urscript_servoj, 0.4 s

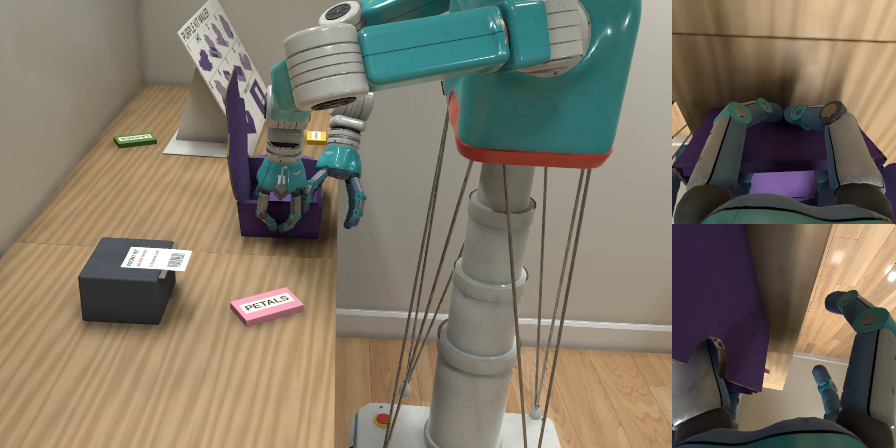R joints 65 17 -88 101 -132 50 145, 320 105 826, 10 52 -85, -80 55 25, 85, tips 0 -47 123, 53 0 123, 0 52 123, -74 0 118. L joints 78 43 -98 105 -106 61 132, 409 151 829, 6 -3 -100, 65 76 1, 21, tips 0 10 120, 11 0 121, 0 -25 119, -25 0 119. Torso joints 481. Base. Camera 282 1343 1433, 2 -89 -45, -100 -5 6
servoj([1.1386, 0.2955, -1.5394, 1.7689, -2.3058, 0.8751, 2.5257]) # right
rq_move(83) # right
set_thumb([0.000, -0.047, 0.123]) # right
set_index([0.053, 0.000, 0.123]) # right
set_middle([0.000, 0.052, 0.123]) # right
set_ring([-0.074, 0.000, 0.118]) # right
servoj([1.3527, 0.7526, -1.7079, 1.8309, -1.8436, 1.0627, 2.2985]) # left
rq_move(212) # left
set_thumb([0.000, 0.010, 0.120]) # left
set_index([0.011, 0.000, 0.121]) # left
set_middle([0.000, -0.025, 0.119]) # left
set_ring([-0.025, 0.000, 0.119]) # left
set_torso([0.481])
set_base([0.000, 0.000, 0.0000])

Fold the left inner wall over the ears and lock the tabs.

servoj([1.1527, 0.3160, -1.5145, 1.7942, -2.2424, 0.9107, 2.5317]) # right
rq_move(94) # right
set_thumb([0.000, -0.049, 0.124]) # right
set_index([0.046, 0.000, 0.123]) # right
set_middle([0.000, 0.045, 0.123]) # right
set_ring([-0.049, 0.000, 0.124]) # right
servoj([1.3515, 0.7533, -1.7085, 1.8316, -1.8453, 1.0623, 2.2991]) # left
rq_move(210) # left
set_ring([-0.026, 0.000, 0.119]) # left
set_base([0.000, 0.000, 0.0002])
